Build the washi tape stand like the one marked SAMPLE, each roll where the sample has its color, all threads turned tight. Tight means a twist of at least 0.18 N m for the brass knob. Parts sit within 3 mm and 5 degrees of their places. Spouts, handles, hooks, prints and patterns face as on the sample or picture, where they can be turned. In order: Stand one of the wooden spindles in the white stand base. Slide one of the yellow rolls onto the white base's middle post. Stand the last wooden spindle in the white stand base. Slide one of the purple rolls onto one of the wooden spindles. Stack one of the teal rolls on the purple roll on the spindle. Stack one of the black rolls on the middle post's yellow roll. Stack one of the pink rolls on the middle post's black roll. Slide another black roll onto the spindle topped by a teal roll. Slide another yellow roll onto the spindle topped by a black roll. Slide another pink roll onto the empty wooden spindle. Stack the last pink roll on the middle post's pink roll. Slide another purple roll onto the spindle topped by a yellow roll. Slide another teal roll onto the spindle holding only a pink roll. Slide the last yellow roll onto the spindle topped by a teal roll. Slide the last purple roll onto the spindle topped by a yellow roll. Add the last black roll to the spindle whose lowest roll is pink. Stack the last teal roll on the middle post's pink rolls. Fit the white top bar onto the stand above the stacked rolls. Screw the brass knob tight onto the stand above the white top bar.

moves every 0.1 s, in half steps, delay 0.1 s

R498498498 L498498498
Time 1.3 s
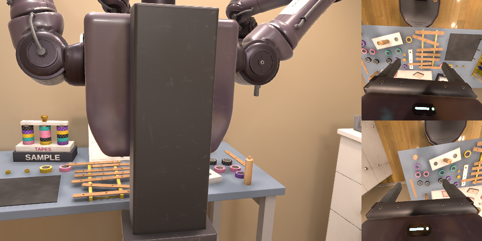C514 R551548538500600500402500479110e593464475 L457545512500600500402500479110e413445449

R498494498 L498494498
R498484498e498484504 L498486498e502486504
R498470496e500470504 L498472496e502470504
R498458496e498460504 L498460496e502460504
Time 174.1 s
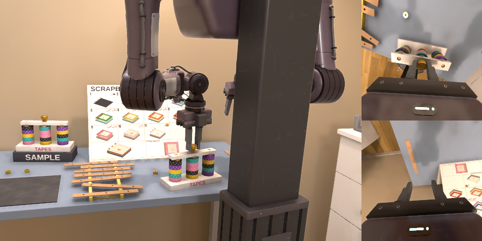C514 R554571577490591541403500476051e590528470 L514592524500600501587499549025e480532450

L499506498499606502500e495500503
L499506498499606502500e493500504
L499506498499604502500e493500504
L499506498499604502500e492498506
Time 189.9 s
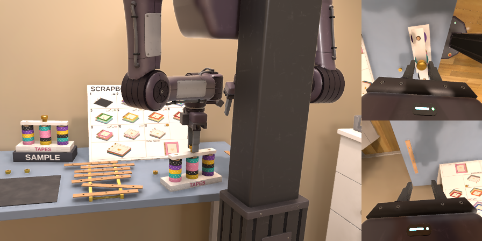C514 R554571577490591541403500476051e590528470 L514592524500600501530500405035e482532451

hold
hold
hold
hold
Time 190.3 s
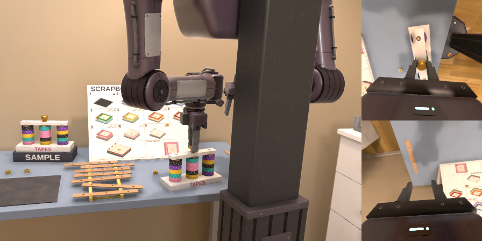C514 R554571577490591541403500476051e590528470 L514592524500600500530500405025e482532451

hold
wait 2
L499502498500546500500
L499502498500592500500
L499504498500608500500
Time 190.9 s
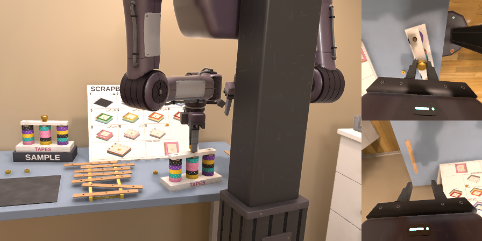C514 R554571577490591541403500476051e590528470 L514592524500600500506500400025e481532450

L499506498502610501500
L499506498501610502500
L499508498501610502500
L499508498500610500500
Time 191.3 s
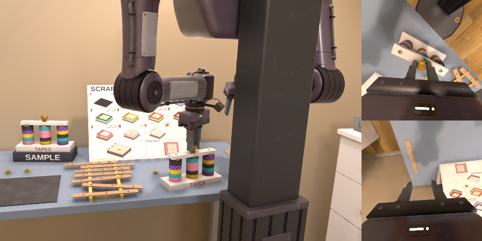C514 R554571577490591541403500476051e590528470 L514592524500600501431501428025e478532446

L499508498499610502500
L499508498499610502500
L499506498499606502500
L499506498502584501500
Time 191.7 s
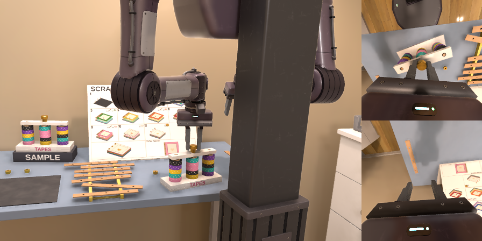C514 R554571577490591541403500476051e590528470 L514592524500600500400500503025e477532443

L499506498502562501500
L499506498499552502500
L499506498499550502500
L499506498501552502500
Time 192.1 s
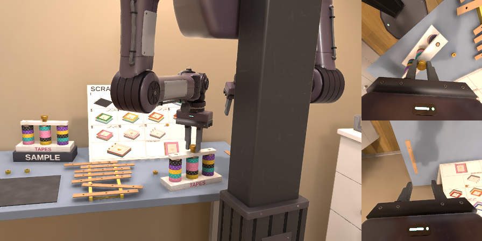C514 R554571577490591541403500476051e590528470 L514592524501600500413500549025e477532442

L499506498502552501500
L499506498500550500500
L499506498499550502500
L499506498499550502500
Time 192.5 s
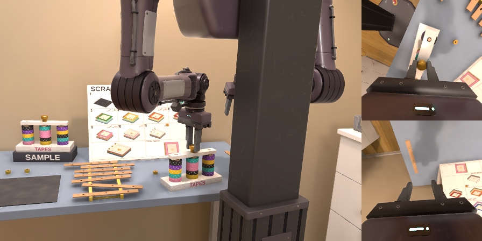C514 R554571577490591541403500476051e590528470 L514592524501600500437500578025e477532441

L499506498500550500500
L499506498500550500500
L499506498502552501500
L499506498502552501500
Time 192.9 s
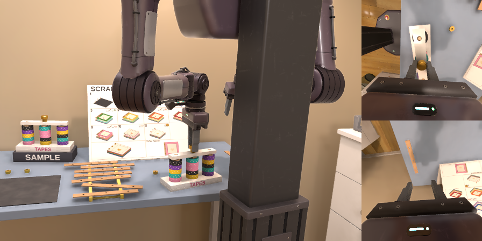C514 R554571577490591541403500476051e590528470 L514592524501600500471500596025e478532442

L499506498500550500500
L499506498499550502500
L499506498499550502500
L499506498500550500500
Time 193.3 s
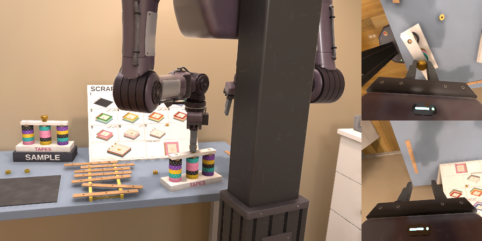C514 R554571577490591541403500476051e590528470 L514592524500600500509500600025e478532443

L499506498500552500500
L499506498500552500500
L499506498500552500500
L499506498500552500500
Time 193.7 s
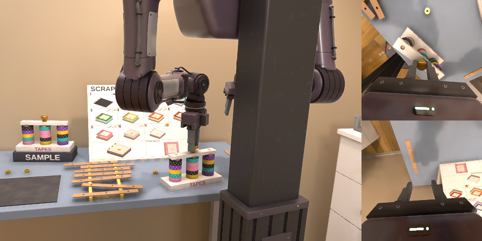C514 R554571577490591541403500476051e590528470 L514592524501600500545499589025e479532444

L499506498499550502500
L501500498500488500500
L501498498
hold
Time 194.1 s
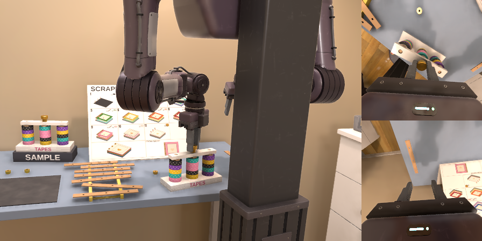C514 R554571577490591541403500476051e590528470 L514592524500600500554500584025e479532445

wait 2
L501502498
L501506498
L501506498500514500500
L501506498500528500500
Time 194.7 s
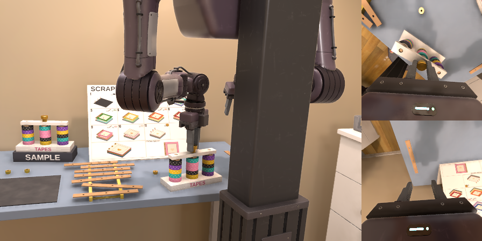C514 R554571577490591541403500476051e590528470 L514592524500600500554500584025e479532445

L501506498500522500500
hold
hold
L501506498501514498500
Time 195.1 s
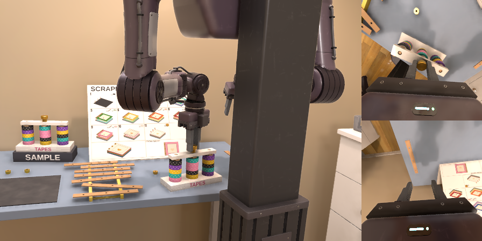C514 R554571577490591541403500476051e590528470 L514592524500600500563500578025e479532446

L501506498502522501500
L501506498502516501500
hold
hold
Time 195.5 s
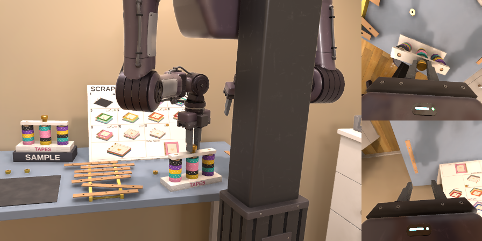C514 R554571577490591541403500476051e590528470 L514592524500600501570499572025e479532446

L501506498500512500500
L501506498500520500500
hold
L499506498500506500500
